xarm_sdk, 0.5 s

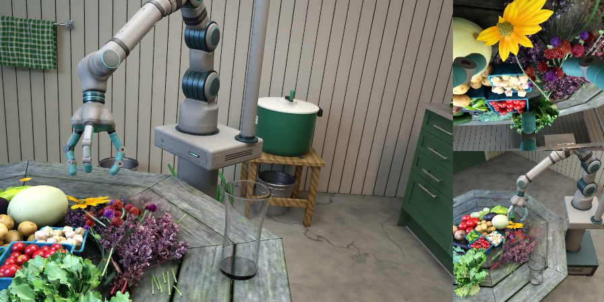R 567 182 915, 24 39 -89, -38 88 29, 103, tips 0 -69 179, 50 29 179, -50 29 179. Camera 1110 1178 1365, -69 -64 -32, -70 71 10
arm.set_servo_cartesian([566.8, 181.8, 915.2, 162.2, 21.2, -163.0])
arm.set_gripper_position(477)
arm.move_thumb(0.0, -68.8, 178.8)
arm.move_index(50.3, 28.9, 178.9)
arm.move_middle(-50.1, 28.9, 178.9)

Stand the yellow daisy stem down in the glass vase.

arm.set_servo_cartesian([565.7, 186.1, 906.7, 161.4, 22.8, -162.3])
arm.set_gripper_position(279)
arm.move_thumb(0.0, -45.9, 178.8)
arm.move_index(30.1, 17.6, 178.9)
arm.move_middle(-30.0, 17.6, 178.9)
